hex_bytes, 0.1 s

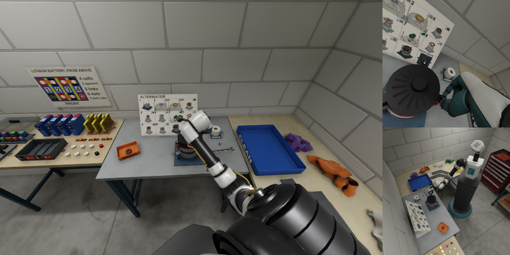R 56 549 543, 0 100 -1, 32 1 95, 1, tips 14 35 124, 16 58 126, 7 44 65, -10 39 59, -21 40 53. Base. Head -37 41. Camera 733, 0 66 75, 100 0 0

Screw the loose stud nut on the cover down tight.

7F180A7FE800800566F478017E97FF800825803800800800800800800800800800800800800800800
